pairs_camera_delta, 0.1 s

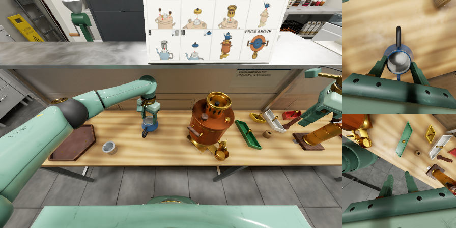R 463 18 393, 1 63 77, 71 -55 44, 32. L -123 29 637, -10 75 65, -87 -39 31, 64. Base. Head 0 52. Camera 602, 0 -62 -78

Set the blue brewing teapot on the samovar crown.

R: position x=+0 y=+0 z=+0 | L: position x=+0 y=-1 z=-7 rotation rx=+0.0 ry=-0.3 rz=-0.4 grip=-10 | base forward=+0 left=+0 turn_left=+0.0
